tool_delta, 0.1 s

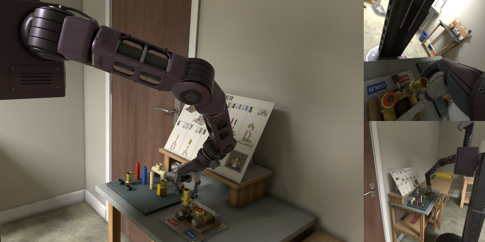R 39 429 856, 0 100 0, -96 0 27, 33, tips 13 17 105, 19 62 105, 5 62 105, -8 34 56, -18 33 50. Base. Camera 513, 1 23 97, 100 -6 0

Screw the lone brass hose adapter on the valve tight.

R500500500500500500498t500503500i501498500m500498500r500500500l500500499 B500500500
